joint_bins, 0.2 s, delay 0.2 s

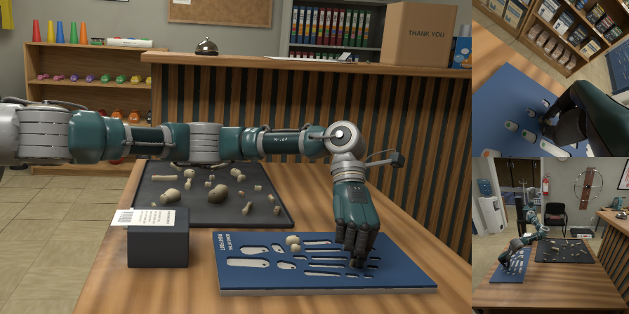R joints 74 57 90 71 -108 -79 57, -59 -738 33, 0 1 -100, -100 7 0, 2, tips 15 33 125, 16 55 126, 6 44 68, -10 41 61, -22 40 55. Torso joints 506. Base. Camera -770 -388 413, 96 -15 -26, -14 -99 6

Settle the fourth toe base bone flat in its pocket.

128 128 128 128 128 128 128 33 128 127 128 126 137 127 128 128 130 128 128 129 128 128 130 128 128 128 128
